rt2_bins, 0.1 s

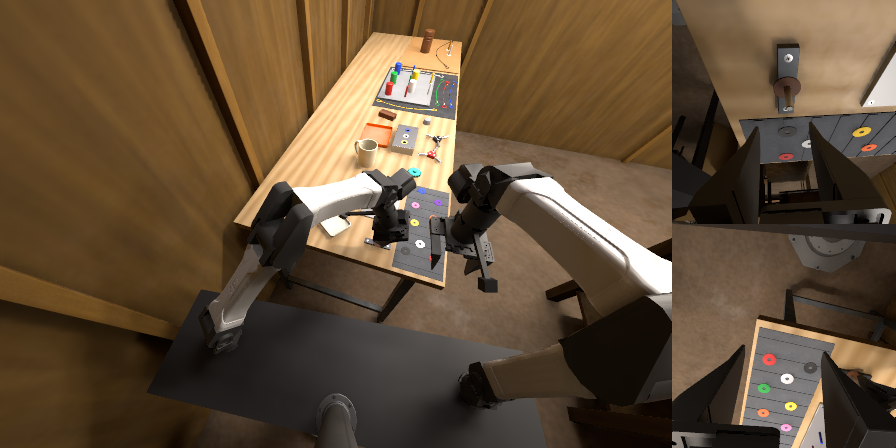R 289 -218 169, -1 -3 -100, 2 100 -3, 75. L 416 -68 61, 1 -43 -90, 100 -5 4, 48. Camera 25 13 675, 56 10 -82, 18 -98 0

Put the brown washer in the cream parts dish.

0 128 128 128 128 128 128 0 130 130 126 127 128 128 97
